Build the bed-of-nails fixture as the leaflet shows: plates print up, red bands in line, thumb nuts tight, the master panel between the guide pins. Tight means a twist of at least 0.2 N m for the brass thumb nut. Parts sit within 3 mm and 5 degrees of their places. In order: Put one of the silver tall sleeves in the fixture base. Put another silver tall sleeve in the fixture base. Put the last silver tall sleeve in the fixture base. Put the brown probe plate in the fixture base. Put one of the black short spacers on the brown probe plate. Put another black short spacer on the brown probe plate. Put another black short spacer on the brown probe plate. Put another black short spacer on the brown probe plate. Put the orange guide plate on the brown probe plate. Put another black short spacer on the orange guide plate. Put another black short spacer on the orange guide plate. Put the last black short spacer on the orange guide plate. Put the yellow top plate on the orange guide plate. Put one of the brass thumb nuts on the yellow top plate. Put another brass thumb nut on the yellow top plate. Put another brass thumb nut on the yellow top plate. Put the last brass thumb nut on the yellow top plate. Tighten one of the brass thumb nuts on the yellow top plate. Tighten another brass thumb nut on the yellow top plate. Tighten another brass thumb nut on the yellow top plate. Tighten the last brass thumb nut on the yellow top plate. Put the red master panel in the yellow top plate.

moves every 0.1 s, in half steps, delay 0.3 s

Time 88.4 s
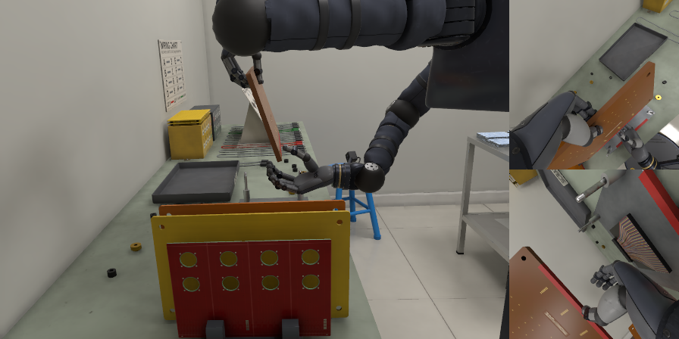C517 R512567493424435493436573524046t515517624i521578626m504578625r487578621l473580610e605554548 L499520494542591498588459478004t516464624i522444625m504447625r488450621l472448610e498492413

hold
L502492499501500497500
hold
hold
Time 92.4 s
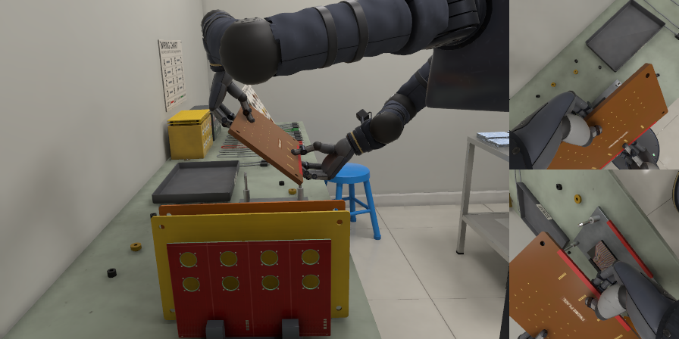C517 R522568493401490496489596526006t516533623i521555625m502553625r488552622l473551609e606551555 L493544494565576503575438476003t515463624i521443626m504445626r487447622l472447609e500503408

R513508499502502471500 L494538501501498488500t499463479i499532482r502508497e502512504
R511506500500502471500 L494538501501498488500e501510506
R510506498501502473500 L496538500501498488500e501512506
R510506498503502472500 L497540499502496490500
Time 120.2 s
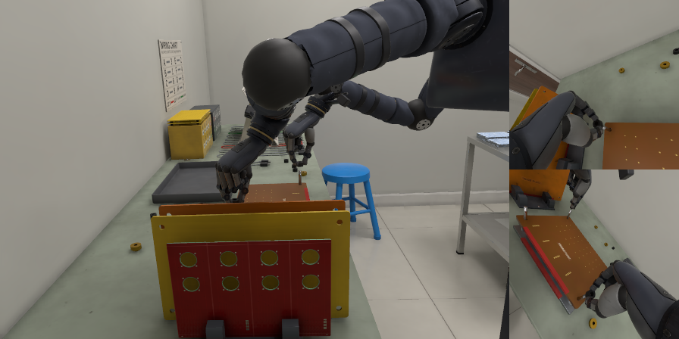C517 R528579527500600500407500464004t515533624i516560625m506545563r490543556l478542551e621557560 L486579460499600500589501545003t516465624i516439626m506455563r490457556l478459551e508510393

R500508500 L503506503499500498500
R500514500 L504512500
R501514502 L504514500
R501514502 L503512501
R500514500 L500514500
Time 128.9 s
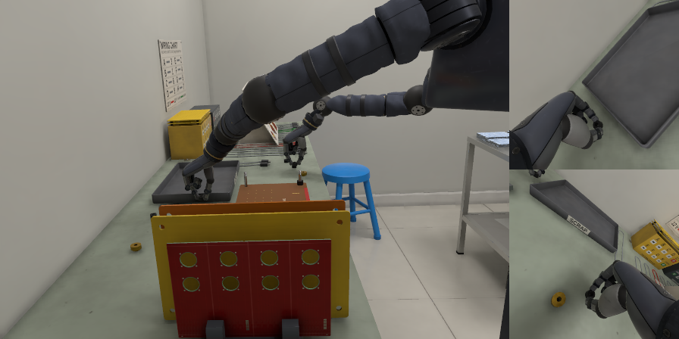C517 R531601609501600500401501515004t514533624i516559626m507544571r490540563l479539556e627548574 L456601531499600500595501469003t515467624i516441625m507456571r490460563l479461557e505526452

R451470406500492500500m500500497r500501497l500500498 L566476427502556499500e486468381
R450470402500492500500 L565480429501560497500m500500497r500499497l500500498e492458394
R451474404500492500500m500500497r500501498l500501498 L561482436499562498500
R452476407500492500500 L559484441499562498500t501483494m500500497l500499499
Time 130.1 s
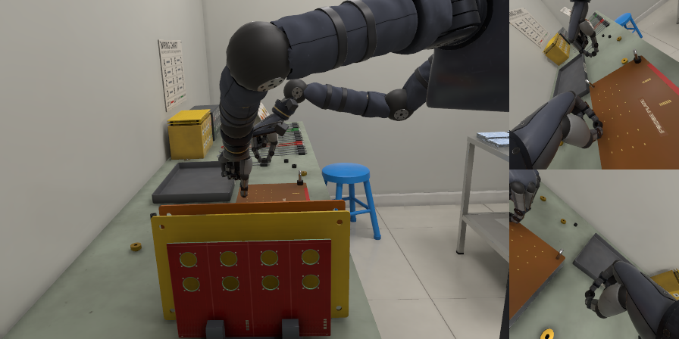C517 R502582553501600500400501500004t515533624i516559626m507545563r490542556l478542551e606548559 L490587495499600500509500400004t515466624i515440626m507455563r490458556l478459551e503504402

R464492429e457458491 L554484445499562498500
R478504455e473472494 L555484442500562500500
R491506480e488486499 L558484439499562498500
L562482437499562498500
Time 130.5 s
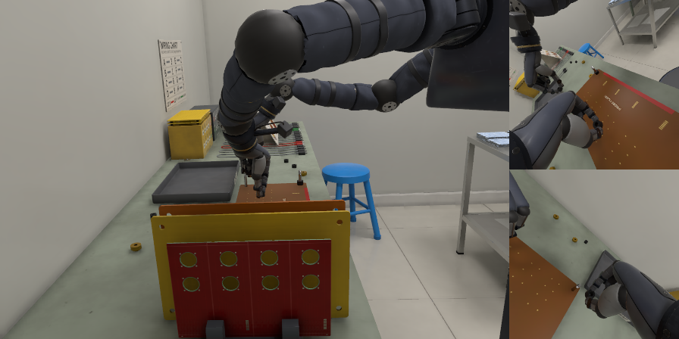C517 R491578533501600500400501495004t515533624i516559626m507545562r490542556l478542551e594540554 L501583483499600500464500407004t515466624i515440626m507455563r490457556l478458551e506501393

L565482434499560498500
L567486429499556498500
R500500500 L555496441499540498500
L536506462499522498500
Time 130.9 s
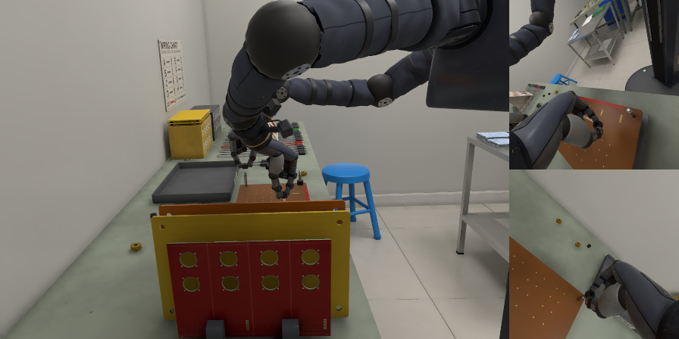C517 R489579529501600500400501495004t515533624i516559626m507545562r490542556l478542551e590536553 L514580469499600501426500433004t515466624i515440626m507455563r490457556l478458551e510499387

L516508482497510499500
L504504494
hold
hold
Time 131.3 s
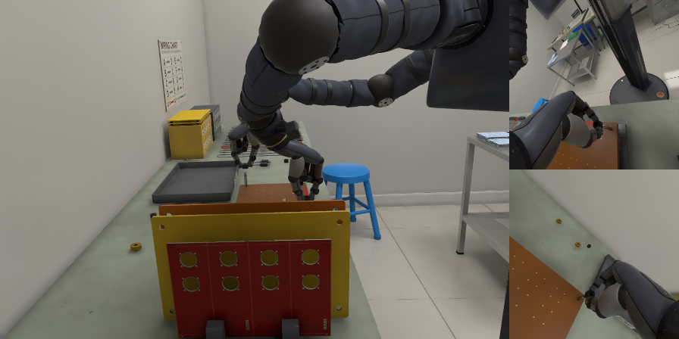C517 R489579529501600500400501495004t515533624i516559626m507545562r490542556l478542551e590536553 L525579458500600501411500454004t515466624i515440626m507455563r490457556l478458551e514497381

R500506500501500502500 L498506501
R500512500e503498507 L497510503502500499500
R501516502e500494511 L499512503
R501514502e501494508 L501514502
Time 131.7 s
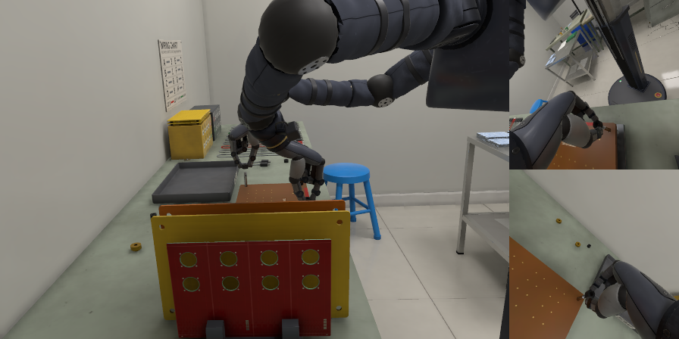C517 R489579529500600500400500495004t515533624i516559626m507545562r490542556l478542551e590536553 L525580458500600500411500455004t515466624i515440626m507455563r490457556l478458551e514497381

R500512500e500494504 L500514500
R500512500e500494504 L500512500
L500508500
hold
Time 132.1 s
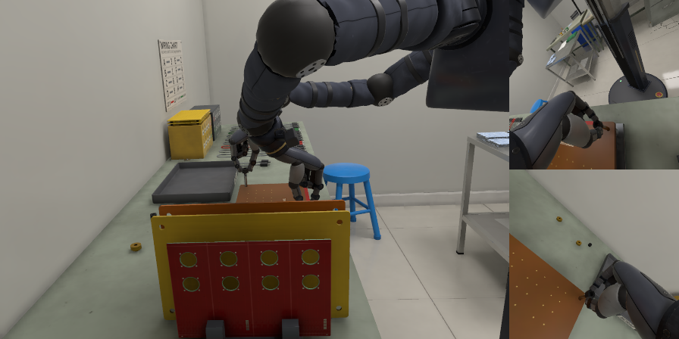C517 R489583529500600500400500495004t515533624i516559626m507545562r490542556l478542551e590536554 L525583458500600500411501455004t515466624i515440626m507455563r490457556l478458551e514498382

hold
hold
R500530500e500498500 L500528500
R500556500t503513496i502487496r500501500e498494501 L500556500t501487496i503514495
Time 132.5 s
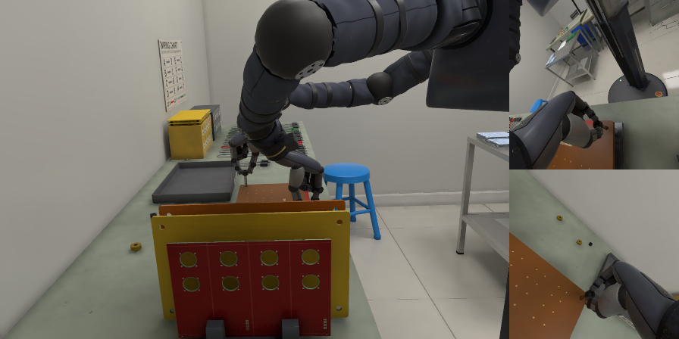C517 R489584529500600500400500495004t515533624i516559626m507545562r490542556l478542551e590535555 L524584458500600500411501455004t515466624i515440626m507455563r490457556l478458551e513499382

R501546502t501505499i501496499e497494503 L500546500t500496499i501505499
R500520500t500499500i500501500r500499500e498494505 L500520500t500501500i500499500
Rt500498500i500502500r500499500e499496503 Lt500502500i499498500
R503500501t500497500i499503500 Lt500503500i499497500
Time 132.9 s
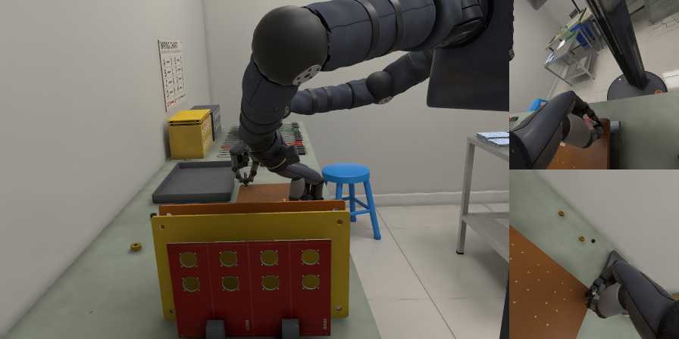C517 R489591529500600500400500495004t516533624i516560626m507545562r490542556l478542551e590534555 L524591458501600500411501455004t515466624i516440626m507455563r490457556l478458551e512501385

Rt500496500i499504500 Lt500504500i499496500
R498498501t500495500i499506500m500499505r500500503l500498504 L501498502t500506500i500494500m500501505r500502504l500502504
R500476500m500499504r500499503l500499503e498482514 L500476500t500504500i500494499m500501504r500501504l500501503
R502452499m499499508r500499507l501498506e494466527 L500454500i500497499m499501507r500502507l501502506
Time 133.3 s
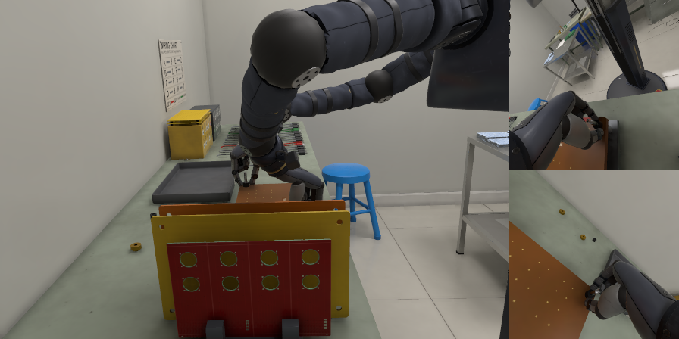C517 R489593529500600500400500495009t515530625i516563626m507545562r490541556l478542551e589534555 L524593458500600501411500455008t515469624i515437626m507455563r490457556l478458551e511502385

R503442501m499500505l501499504e492458530 L500444500r500501504l501501503
R502448499i500500499l500500503e492458526 L502448499i500501500m500499504r500500503l500500502
R500468500m500500502r500500502l500500502e493472514 L500468500m500500502r500500502l500500502
Rm500500502r500500502 Lm500500502r500500502l501501502
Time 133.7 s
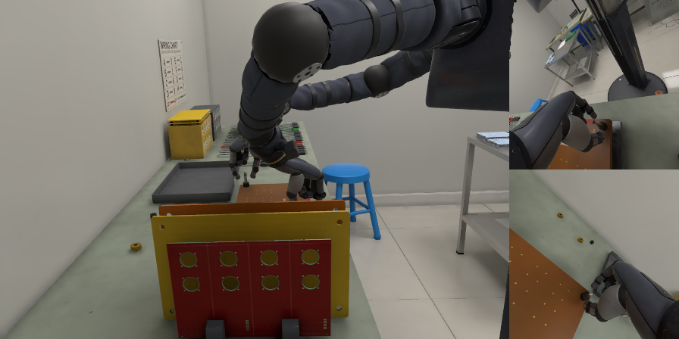C517 R489586529500600500400500495015t515526624i515568626m506544569r490540562l478540556e589530558 L524586458500600501411500455015t515474624i515431625m506456569r490459562l478460556e512500384

Rm500500502r500500502 L500500500m500500502r500500502l501501503
Rm500500502l501500501 Lm500500502r500500502
Rm500500502 Lm500500502
Lt500504501i500494502m500500505r500501502
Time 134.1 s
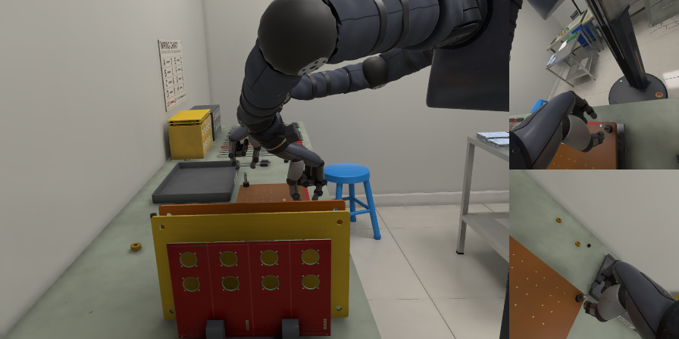C517 R489580529500600500400500495015t515526624i515568625m506544572r490540565l478539559e588524562 L524580458500600501411500454015t515474624i515432625m506456572r490459564l479461558e514498381

Lt500516502i500484502m499496521r500503512l500501504
Lt500528501i501471500m497475543r498491538l500499526
Lt500532498i504471498m497451546r497461553l497476546
Lt500523496i506479497m499443528r496435541l493440538
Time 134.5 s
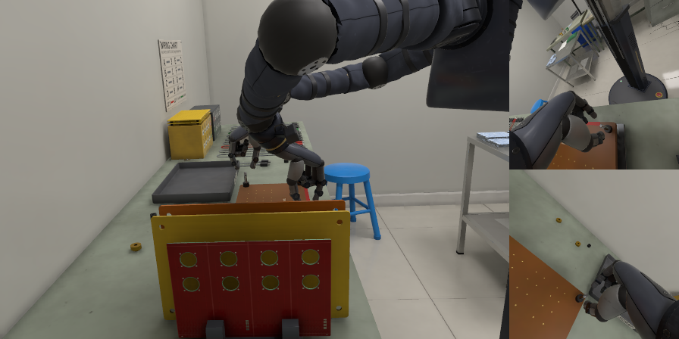C517 R489580529500600500400500495015t515526624i515568625m506543574r490540566l479539559e588524562 L524580458500600500411500455019t515476625i515428626m506457576r490460567l479461560e514498381

Lt500512497m501466509r499450517l493440516
Lm501482499r501474500l497463498
Lm500493499r501488498l500487495
Ll500495498
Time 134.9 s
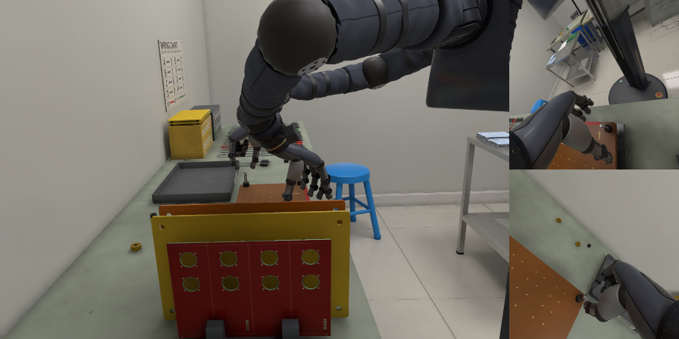C517 R489580529500600500400500495015t515526624i515568625m506543574r490540566l479539559e588524562 L524580458500600500411500455095t515510624i520396625m504404626r487412624l474422609e514498381

Rt500496501i500505502m500500505r500500501 Lr500495499l499495498
Rt500485502i500515502m499502520r500498512l501498505
Rt500472501i501528501m498522542r499508537l500500526
Rt500468498i504529498m497555544r495543553l497523546
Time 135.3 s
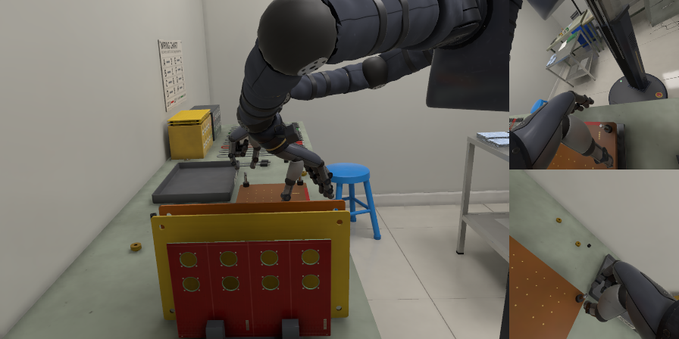C517 R489580529500600500400500495016t515526624i515569625m506543574r490540566l479539559e588524562 L524580458500600500411501455096t515512623i521394624m504394625r488394622l472398603e514498381

Rt500477496i504520496m499553528r498566540l492558539
Ri505509498m500538509r499550518l492558518
Rm501518500r501527501l496538497
Ri502504499r500511498l500515494
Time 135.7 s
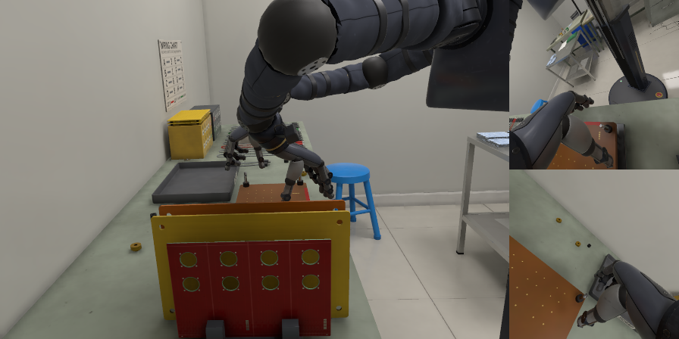C517 R489580529500600500400500495079t515495625i518599626m504579623r488563616l478549599e588524562 L524580458500600501411500455096t515512623i521394624m504394625r488393621l472397603e514498381

Rm500504499l500508496
Rr500503499
hold
B500500504
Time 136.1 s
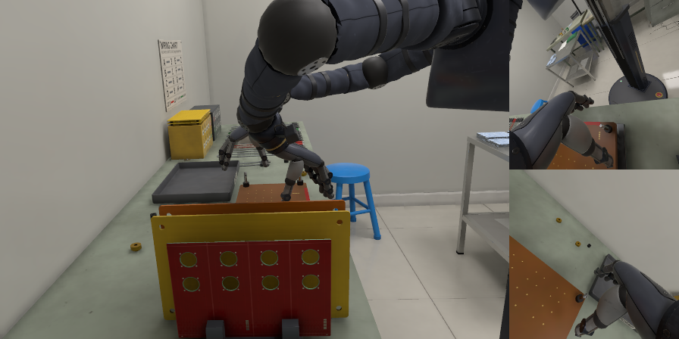C517 R489580529500600500400500495096t515488623i521604625m504606625r487605622l473599605e588524562 L524580458500600500411500455096t515512623i521394624m504394625r488393621l472397603e514498381

B500500517
B500500535
R498500496500498500500 L500500496 B500500547
R499500494 B500500547
